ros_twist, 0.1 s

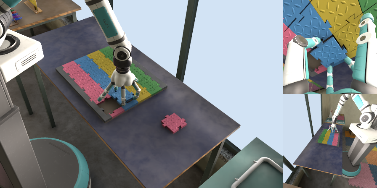R 343 -393 38, 0 0 -100, -35 -94 0, 92, tips 0 -54 146, 106 -34 135, 32 43 147, -32 44 146, -106 -34 135. Base. Camera -422 -890 938, 63 33 -70, 49 -87 3

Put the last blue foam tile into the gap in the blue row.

twist: {linear: {x: 0.002, y: 0.000, z: -0.010}, angular: {x: 0.01, y: -0.09, z: 0.08}}
gripper: {position: 0.089}
thumb: {thumb_x: 0.000, thumb_y: 0.000, thumb_z: 0.000}
index: {index_x: 0.000, index_y: 0.000, index_z: 0.000}
middle: {middle_x: 0.000, middle_y: 0.000, middle_z: 0.000}
ring: {ring_x: 0.000, ring_y: 0.000, ring_z: 0.000}
little: {little_x: 0.000, little_y: 0.000, little_z: 0.000}
cmd_vel: {linear: {x: 0.000, y: 0.000}, angular: {z: 0.00}}
